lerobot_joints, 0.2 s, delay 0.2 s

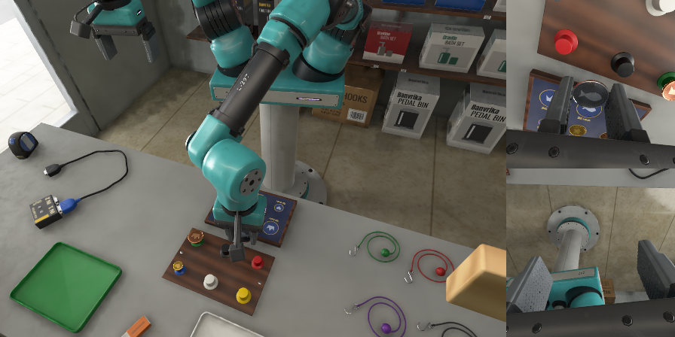R joints -13 11 114 -22 62 25, 494 -270 316, 0 0 -100, 0 -100 0, 94. L joints -20 63 70 -25 54 34, 759 22 65, 4 0 -100, -1 -100 0, 37. Camera 1085 135 641, -65 -16 -74, -19 98 -5
{"right_j1.pos": -13.3, "right_j2.pos": 10.8, "right_j3.pos": 113.6, "right_j4.pos": -22.2, "right_j5.pos": 62.2, "right_j6.pos": 24.9, "right_grip.pos": 100, "left_j1.pos": -19.6, "left_j2.pos": 62.7, "left_j3.pos": 70.4, "left_j4.pos": -24.7, "left_j5.pos": 54.2, "left_j6.pos": 34.5, "left_grip.pos": 39}

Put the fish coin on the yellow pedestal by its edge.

{"right_j1.pos": -13.2, "right_j2.pos": 10.8, "right_j3.pos": 113.6, "right_j4.pos": -22.2, "right_j5.pos": 62.2, "right_j6.pos": 24.8, "right_grip.pos": 100, "left_j1.pos": -17.1, "left_j2.pos": 73.8, "left_j3.pos": 44.0, "left_j4.pos": -23.1, "left_j5.pos": 64.5, "left_j6.pos": 26.0, "left_grip.pos": 35}
